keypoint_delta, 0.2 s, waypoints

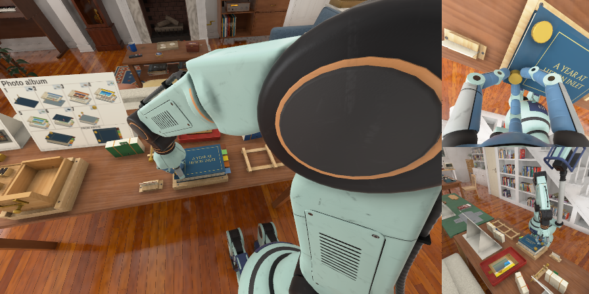R -158 501 248, 0 100 0, 100 0 9, 23, tips 0 -20 146, 17 9 147, -17 10 147. Base. Head -10 55. Camera 1421, 0 82 57, 100 0 0

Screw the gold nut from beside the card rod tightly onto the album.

R500500500493499499507499500t500496500i503501500m497501500 B500500500
